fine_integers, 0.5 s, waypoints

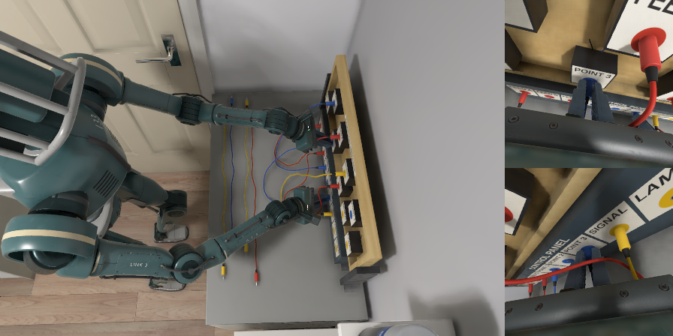R 711 -2 63, 78 37 -50, 0 -80 -60, 11. L 720 150 174, 79 0 -62, 0 -100 0, 11. Base. Camera 492 -411 1173, -1 43 -90, 100 -3 -3
71126,-204,6278,-22861,3664,-11015,1093,71969,14991,17440,-28229,76,-13727,1092,0,0,0

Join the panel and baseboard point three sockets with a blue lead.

72151,-437,6612,-22731,3726,-11262,0,72890,15088,17617,-28080,55,-14006,0,8,-1,-2
